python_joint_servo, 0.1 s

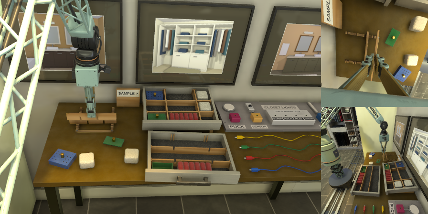R joints 6 53 88 0 39 84, 907 -94 866, 1 0 -100, -100 0 -1, 4. Torso joints 149. Camera -110 -226 1633, 80 -13 -58, -10 -99 7
arm.servo_j([0.107, 0.917, 1.528, 0.001, 0.688, 1.463])
arm.gripper.move(0.004)
torso.move(0.149)

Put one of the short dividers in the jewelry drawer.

arm.servo_j([0.146, 0.883, 1.533, 0.008, 0.732, 1.324])
arm.gripper.move(0.000)
